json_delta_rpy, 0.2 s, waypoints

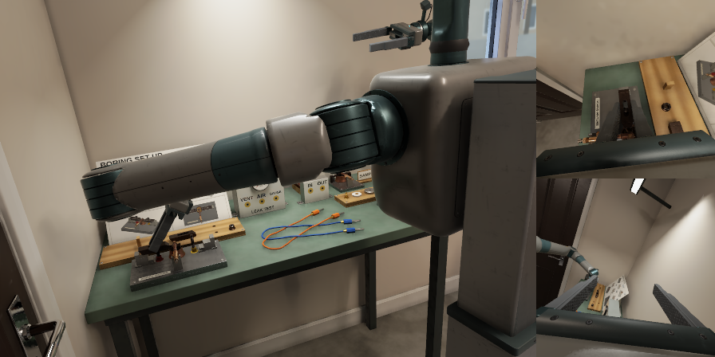R 550 -245 562, 34 94 -7, 91 -30 28, 128. L 575 528 72, 10 57 -81, 99 -17 0, 25. Base. Camera -408 618 546, 85 -41 -32, -46 -88 -10

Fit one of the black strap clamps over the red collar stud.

{"right": {"position": {"x": -0.7, "y": -0.5, "z": 0.2}, "rotation": {"roll": 0.0, "pitch": -0.1, "yaw": 0.0}}, "left": {"position": {"x": 0.0, "y": -0.5, "z": -8.1}, "rotation": {"roll": 0.0, "pitch": -0.1, "yaw": 0.0}, "grip": 0.00}, "base": {"forward": 0.1, "left": 0.0, "turn_left": 0.0}}
